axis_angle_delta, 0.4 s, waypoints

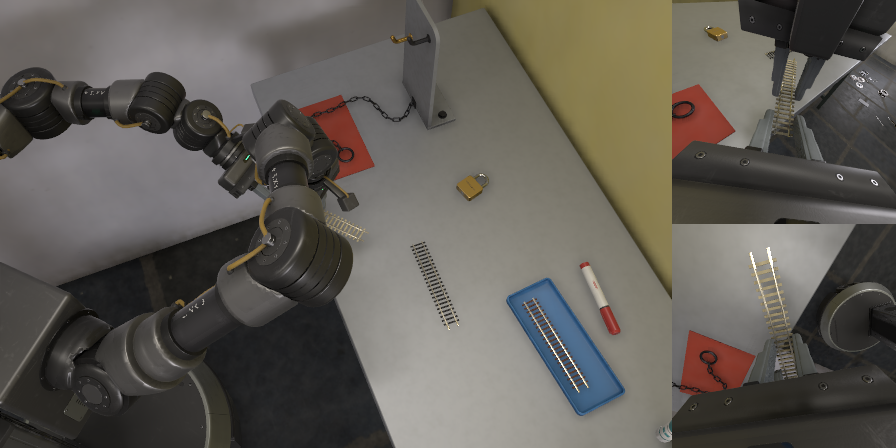R 479 -383 73, 0 3 -100, -100 7 0, 24. L 485 -326 69, -9 -85 -52, -99 11 0, 28. Camera -24 -724 1185, 39 24 -89, 42 -91 -6

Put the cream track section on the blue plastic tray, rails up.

right position: 0.0 0.0 -0.2; rotation: 0.61 -0.11 -0.78 0.6; gripper: 0.0
left position: -0.1 0.0 0.0; gripper: 0.0
